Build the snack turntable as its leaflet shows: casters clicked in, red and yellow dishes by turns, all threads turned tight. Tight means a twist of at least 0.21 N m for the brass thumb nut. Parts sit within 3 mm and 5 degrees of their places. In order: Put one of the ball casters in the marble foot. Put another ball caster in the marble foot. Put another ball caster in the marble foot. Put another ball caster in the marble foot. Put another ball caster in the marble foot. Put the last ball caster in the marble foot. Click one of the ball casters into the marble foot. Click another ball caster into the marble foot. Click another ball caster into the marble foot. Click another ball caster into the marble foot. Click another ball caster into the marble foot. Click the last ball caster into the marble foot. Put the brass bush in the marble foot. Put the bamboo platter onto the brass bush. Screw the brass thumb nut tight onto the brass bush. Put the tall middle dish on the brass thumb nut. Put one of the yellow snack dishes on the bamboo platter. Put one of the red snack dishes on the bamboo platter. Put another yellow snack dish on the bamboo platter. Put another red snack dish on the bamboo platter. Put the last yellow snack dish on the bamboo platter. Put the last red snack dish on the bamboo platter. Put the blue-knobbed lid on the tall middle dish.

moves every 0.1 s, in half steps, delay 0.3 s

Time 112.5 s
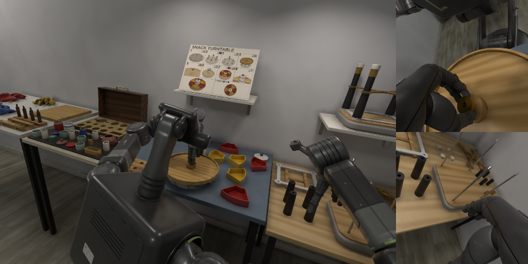C522 R603600374500600500591500541096t515488623i521606624m504606625r487607622l472604602e589583291 L503626474501600499513501599021t518474624i523438625m506437625r490457556l478458551e440592472

Lt498466487i498517494
Lt498480494i499510497m500509496
L501498496501498502500t500498500i500501500m500501500
L501498496501476502500t501501500i499499500m500499500
L501498496501436502500t500501500i499498500m500499500
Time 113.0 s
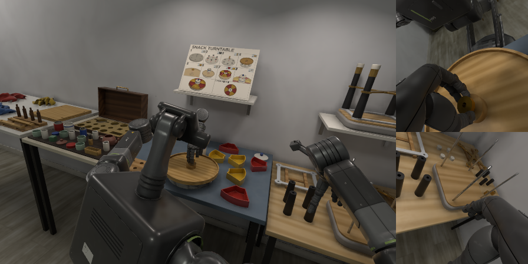C522 R603600374500600500591500541096t515488623i521606624m504606625r487607622l472604602e589583291 L503626474501600499518501598021t517474624i524438625m506437625r490457556l478458551e441591472

L500500498502400500500t500501499i499498499m500498499e415500504
L498498500500384500500t500501500i499498500m500497500
L498498500500380500500t500502500i500495500m500495500r500501502l500501501
L498496500500378500500t499500500r500502506l501502505
L498498500500378500500r500501505l500502504e400494479
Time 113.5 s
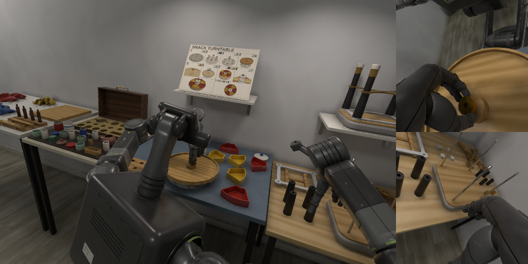C522 R604600374500600500591500541096t515488623i521606624m504606625r487607622l472604602e589583291 L504626474500600500475500597028t517478625i523435625m506435625r490457556l478458551e428592473

L498498500500380500500t498497500r500501503l501502506
L498498500500382500500r500500502
L498498500502388499500r500500502l501501504
L500498500502392499500r500500502
L500498500500396498500r500500502e492472490
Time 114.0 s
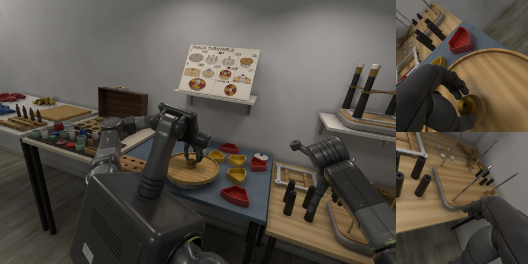C522 R603600374500600500591500541096t515488623i521606624m504606625r487607622l472604602e589583291 L503626475500600500405500532033t515478625i524430626m506431625r490459561l478461556e406591468

L500496500498394500500r500500502
L498496500500390500500
L498498500500384500500r500501502
L498498501502380500500e582446508
L498498501500380500500
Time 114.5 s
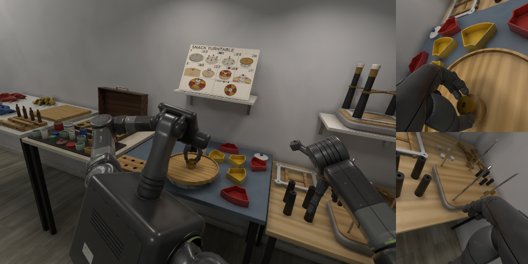C522 R603600374500600500591500541096t515488623i521606624m504606625r487607622l472604602e589583291 L503626475500600500414500449032t514477625i524430626m506431625r490459565l479461559e404585466

L498496500500378502500
L498498500500382502500e614454495
L496498499501414502500
L496498499501454502500
hold
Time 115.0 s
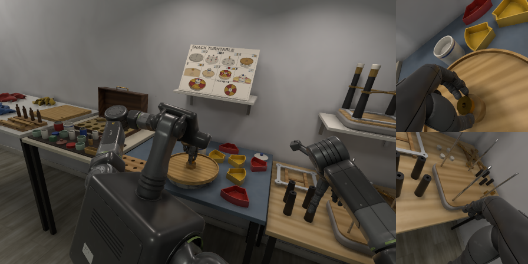C522 R604600374500600500591500541096t515488623i521606624m504606625r487607622l472604602e589583291 L503626475501600500493500400031t514477625i524430626m506431625r490460566l479461559e426574467

L496498499
hold
Lt500494500i500506500m500504500
L498498500500504500500
L498498500500506500500t500499499i500506499m500505500
